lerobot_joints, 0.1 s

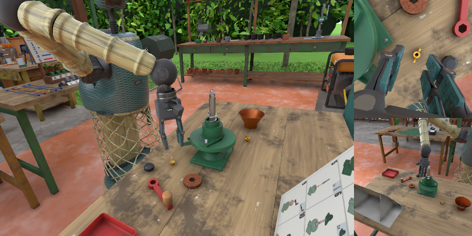R joints 134 40 33 102 -68 -60 -103, 774 -311 95, 11 -7 -99, -57 -82 -1, 40. Torso joints 505. Base. Camera 1207 -730 453, -63 66 -41, 74 66 -8
{"j1.pos": 133.6, "j2.pos": 39.7, "j3.pos": 33.0, "j4.pos": 102.4, "j5.pos": -68.1, "j6.pos": -59.5, "j7.pos": -102.6, "grip.pos": 36, "t1.pos": 505.3, "forward.pos": 0.0, "left.pos": 0.0, "turn_left.pos": 0.0}

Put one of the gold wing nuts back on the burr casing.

{"j1.pos": 130.6, "j2.pos": 40.6, "j3.pos": 33.4, "j4.pos": 98.6, "j5.pos": -62.4, "j6.pos": -61.3, "j7.pos": -102.9, "grip.pos": 36, "t1.pos": 505.5, "forward.pos": 0.1, "left.pos": 0.0, "turn_left.pos": 0.0}
